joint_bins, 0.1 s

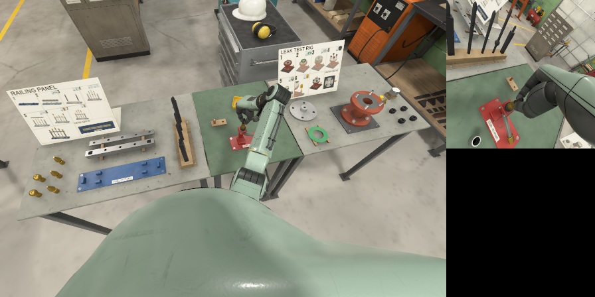R joints 35 32 76 33 -89 -59, 657 -261 1055, 0 -1 -100, 88 48 0, 0, tips 19 44 148, 22 68 150, 8 54 76, -14 51 67. Torso joints 826. Base. Camera 96 -17 1791, 50 -13 -86, -24 -97 0

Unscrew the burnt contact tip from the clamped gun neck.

128 138 110 132 118 101 0 128 128 128 128 128 128 128 128 128 128 128 128 128 128 128 128
